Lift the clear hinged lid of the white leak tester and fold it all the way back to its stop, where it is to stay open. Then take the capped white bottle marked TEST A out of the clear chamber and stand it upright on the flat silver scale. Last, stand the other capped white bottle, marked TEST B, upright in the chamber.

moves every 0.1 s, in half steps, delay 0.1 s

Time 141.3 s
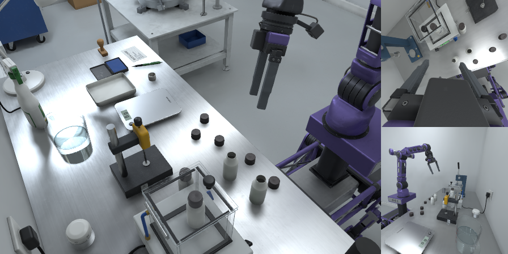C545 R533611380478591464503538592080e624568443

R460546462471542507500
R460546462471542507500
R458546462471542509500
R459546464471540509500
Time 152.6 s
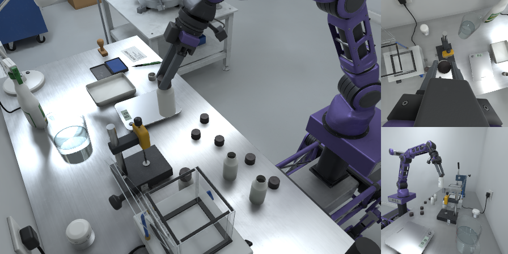C545 R480613407452587489478500598033e591579440

R463554617500518500500
R466562609501518502500
R466570607501518502500
R469572604500516500500
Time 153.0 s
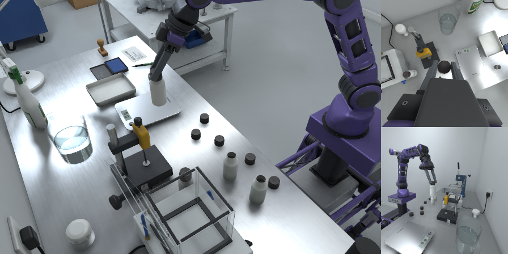C545 R472626432450587495491500600033e590579447

R468576602500516500500
R468576602500516500500
R468578602500516500500
R469578604500516500500
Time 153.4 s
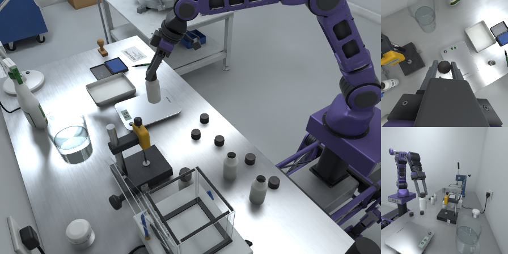C545 R465643455450587501504501600033e585582453

R471574599500516500500
R477572579500514500500
R483570556503510501500
R491560527
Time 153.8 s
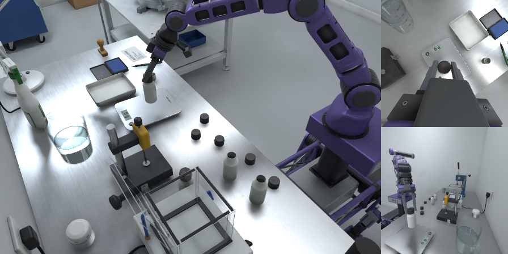C545 R459659474451587506514501599033e576589459

R497550508
R501538502500500500500
R502528499
R502514499
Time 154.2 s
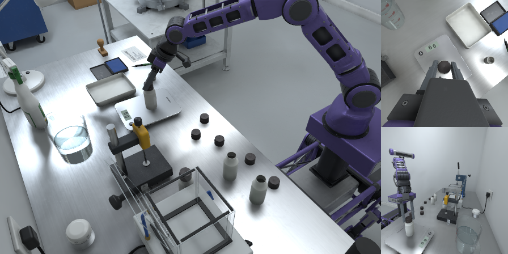C545 R458669476450587508515500599033e573592460

hold
hold
R500500500500500500500
hold
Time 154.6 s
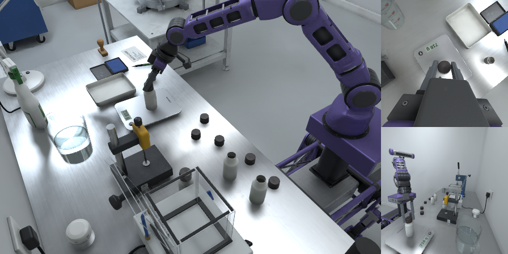C545 R458669476450586508515500599033e573592460

hold
hold
R500500500500500500519
hold
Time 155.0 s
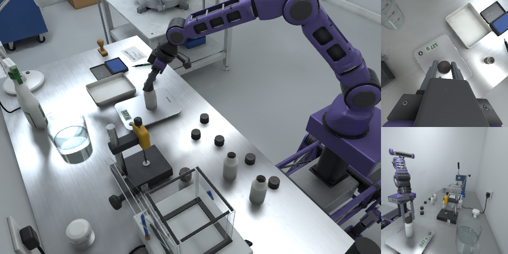C545 R458669476450586508515500599033e574592460

hold
hold
hold
hold
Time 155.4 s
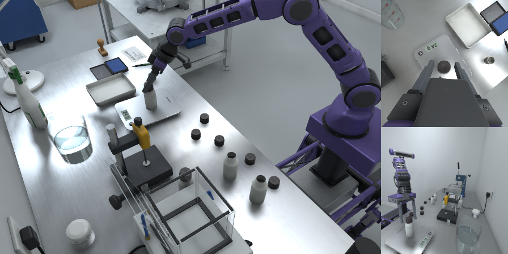C545 R458669476450586508515500599052e574592460

R506494498499500498500
R516482496
R531456491499498498500
R542436480500496500497
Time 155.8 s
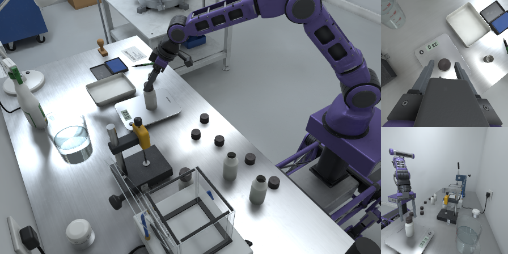C545 R460667476451587508515500599052e575590460

R550440447500488500500
R552458412498480501500
R549478392498474501500
R544492385500472500500
